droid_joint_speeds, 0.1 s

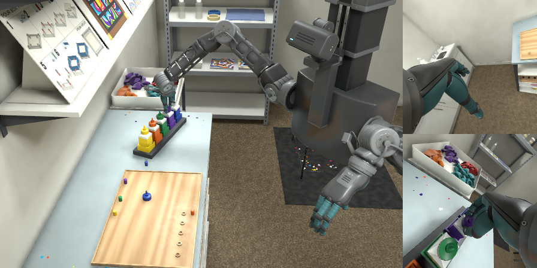R joints -12 125 -40 90 99 -64 126, 270 -767 128, 0 0 -100, -67 -74 0, 26, tips 15 26 124, 25 67 125, 6 67 125, -10 43 56. L joints 83 79 -48 123 82 -93 41, 452 339 378, 1 0 -100, -100 0 -1, 96, tips 15 12 123, 21 -106 124, 4 -106 125, -13 -107 122. Torso joints 505. Base. Camera 1149 761 1103, -49 -69 -54, -81 58 0

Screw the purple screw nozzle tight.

[0.00, 0.00, 0.00, 0.00, 0.00, 0.00, 0.00, 0.88, 0.000, 0.000, 0.000, 0.000, 0.000, 0.000, 0.000, 0.000, 0.000, 0.000, 0.000, 0.000, 0.00, 0.00, 0.00, 0.00, 0.00, 0.00, 0.00, 0.00, 0.000, 0.000, 0.000, 0.000, 0.000, 0.000, 0.000, 0.000, 0.000, 0.000, 0.000, 0.000, 0.000, 0.000, 0.000, 0.00]
